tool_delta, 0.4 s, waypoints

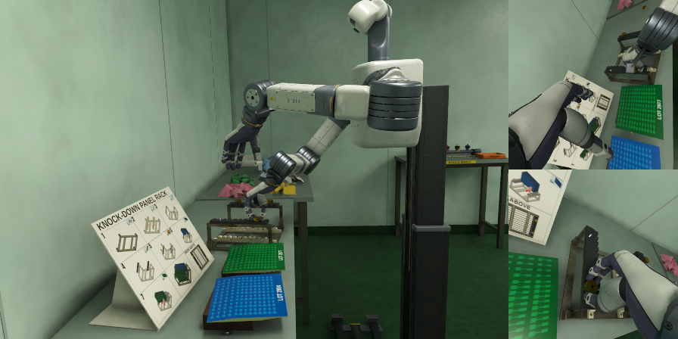R -7 384 1281, 0 100 -1, -84 0 55, 18, tips 13 30 124, 24 63 124, 6 64 124, -10 43 56, -22 42 51. L -27 161 1025, 0 100 0, 57 0 -82, 96, tips 15 12 123, 21 -106 124, 4 -106 125, -13 -107 122, -28 -104 102. Base. Camera 1336, -1 16 99, 100 5 0

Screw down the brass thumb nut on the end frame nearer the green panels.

R501502500500499470502t500498500i501502500m500502500r500500500l500500500 L499500501 B500500500
